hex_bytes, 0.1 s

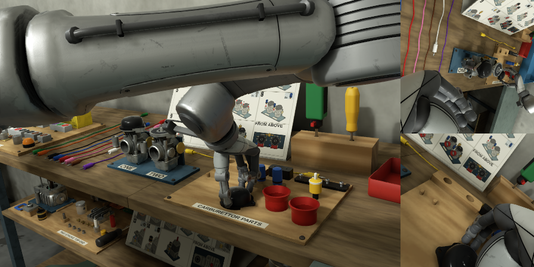R 45 354 717, 0 100 -1, 59 1 81, 60, tips 12 13 134, 26 90 136, 6 89 135, -11 43 71. L -414 115 1092, 28 -18 -94, -47 -88 3, 22, tips 15 -31 134, 25 -69 136, 6 -70 135, -11 -70 131. Base. Camera 1204, -2 30 95, 100 8 0

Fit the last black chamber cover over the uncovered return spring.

8008008008008008007E98008008008007E18008007EA800800800800800800800800800800C99800800800800800800800800800800800800800800800
